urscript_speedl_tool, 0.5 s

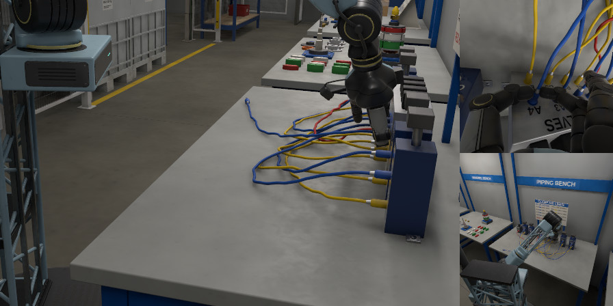R 334 366 1187, 30 92 25, 1 -27 96, 7, tips 0 -17 156, 30 98 175, 0 14 159, -30 95 176. Base. Camera 1293, 1 33 94, 100 -4 0

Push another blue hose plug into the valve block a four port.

speedl(in_tool([0.019, 0.001, -0.002, 0.00, 0.00, 0.01]), a=5)
rq_move(244)
set_thumb([0.000, -0.033, 0.016])
set_index([0.000, -0.003, 0.001])
set_middle([0.000, 0.049, 0.030])
set_ring([0.000, 0.000, 0.000])
set_base([0.001, 0.000, 0.002])
